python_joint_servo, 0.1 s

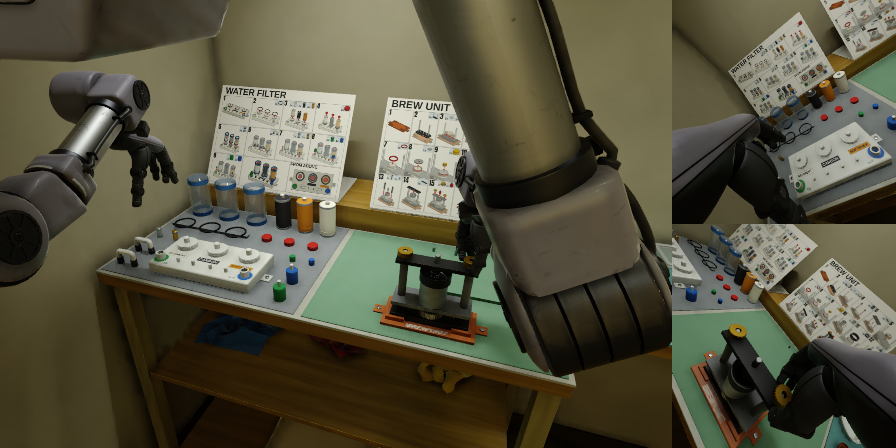R joints -12 28 104 33 -54 -10, 415 -388 155, -1 -1 -100, 97 25 -1, 30, tips 15 24 124, 23 70 125, 5 70 125, -11 40 64, -27 38 57. L joints -5 -12 117 -9 -74 -5, 436 224 236, 0 0 -100, -100 0 0, 96, tips 15 12 123, 26 -105 124, 5 -106 125, -16 -106 122, -40 -102 103. Torso joints 720. Base. Camera -264 -261 569, 87 15 -47, 18 -98 1
right.servo_j([-0.217, 0.488, 1.807, 0.571, -0.935, -0.180])
right.gripper.move(0.030)
right.move_thumb(0.015, 0.024, 0.124)
right.move_index(0.023, 0.070, 0.125)
right.move_middle(0.005, 0.070, 0.125)
right.move_ring(-0.011, 0.040, 0.064)
right.move_little(-0.027, 0.038, 0.057)
left.servo_j([-0.094, -0.202, 2.042, -0.154, -1.295, -0.095])
left.gripper.move(0.096)
left.move_thumb(0.015, 0.012, 0.123)
left.move_index(0.026, -0.105, 0.124)
left.move_middle(0.005, -0.106, 0.125)
left.move_ring(-0.016, -0.106, 0.122)
left.move_little(-0.040, -0.102, 0.103)
torso.move(0.720)
base.move(0.000, 0.000, 0.000)

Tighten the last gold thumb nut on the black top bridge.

right.servo_j([-0.128, 0.604, 1.714, 1.011, -1.059, -0.738])
right.move_index(0.022, 0.070, 0.125)
right.move_middle(0.005, 0.069, 0.125)
right.move_ring(-0.012, 0.040, 0.066)
right.move_little(-0.027, 0.038, 0.059)
